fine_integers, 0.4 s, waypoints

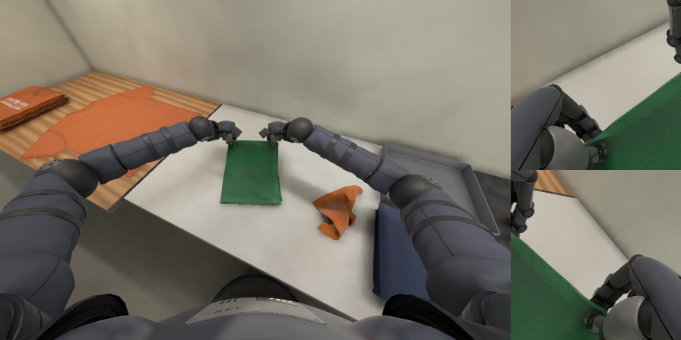R 648 -60 86, 16 17 -97, 96 21 19, 2, tips 15 41 123, 16 60 126, 4 57 125, -13 52 122, -28 53 109. L 658 90 83, 16 -17 -97, -96 21 -19, 2, tips 14 -41 123, 16 -59 126, 3 -56 125, -12 -51 121, -28 -52 109. Base. Head 0 52. Camera 127 0 568, 62 0 -78, 0 -100 0
64827,-6037,8640,19247,24336,3672,213,1523,4119,12274,1647,5984,12554,353,5679,12495,-1269,5202,12185,-2763,5347,10920,65811,8975,8315,-19263,24338,-3655,189,1417,-4080,12259,1607,-5896,12595,288,-5643,12535,-1230,-5058,12147,-2805,-5208,10890,0,0,0,0,9007

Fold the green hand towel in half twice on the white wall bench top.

63932,-6125,11321,18173,23262,4938,0,2004,7165,10623,1952,3783,11658,450,4693,12068,-1268,5187,12181,-2749,5421,10920,64932,9301,11108,-18192,23192,-5118,0,1913,-7145,10658,1907,-3497,11595,429,-4529,11998,-1219,-4984,12119,-2705,-5108,10890,2,0,-4,-8,9006
